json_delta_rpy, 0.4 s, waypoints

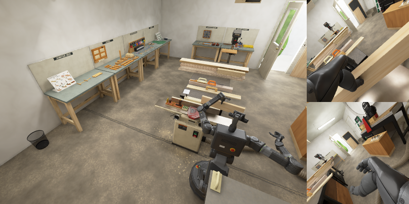R 381 -490 1021, 84 51 -20, 52 -86 0, 57, tips 15 11 125, 21 83 126, 4 83 126, -12 84 122, -28 85 109. L 617 100 1117, 13 -4 -99, -95 29 -14, 24, tips 15 -27 125, 20 -66 126, 4 -65 126, -13 -63 122, -28 -62 109. Base. Camera -1195 305 2289, 73 34 -59, 42 -91 -1

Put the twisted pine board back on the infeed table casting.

{"right": {"position": {"x": -0.3, "y": -0.4, "z": 0.0}, "rotation": {"roll": -0.1, "pitch": 0.0, "yaw": 0.0}, "thumb": {"thumb_x": 0.1, "thumb_y": -0.3, "thumb_z": 0.0}, "ring": {"ring_x": 0.0, "ring_y": -0.2, "ring_z": 0.0}, "little": {"little_x": -0.1, "little_y": 0.0, "little_z": 0.0}}, "left": {"position": {"x": -12.5, "y": -86.3, "z": -125.2}, "rotation": {"roll": 2.3, "pitch": 7.0, "yaw": 8.4}, "grip": 0.09, "thumb": {"thumb_x": 4.5, "thumb_y": -52.7, "thumb_z": -32.0}, "index": {"index_x": -0.6, "index_y": 31.3, "index_z": -14.0}, "middle": {"middle_x": 0.9, "middle_y": 13.8, "middle_z": -5.4}, "ring": {"ring_x": 0.8, "ring_y": 6.6, "ring_z": -2.1}, "little": {"little_x": 0.3, "little_y": 3.3, "little_z": -0.8}}}
